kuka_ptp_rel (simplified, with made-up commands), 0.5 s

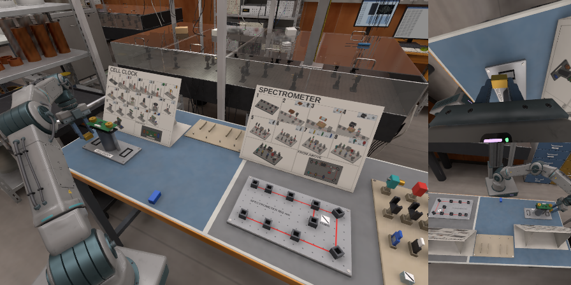R joints -50 52 -23 50 8 96 -34, 539 370 64, -13 -29 -95, 92 -39 -1, 35. Torso joints 424. Base. Camera -78 -333 595, 77 16 -62, 19 -98 -1

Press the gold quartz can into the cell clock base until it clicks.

PTP_REL {A1 0.32, A2 -1.41, A3 0.26, A4 4.14, A5 -2.21, A6 -4.25, A7 -5.54}
GRIP(24.5)
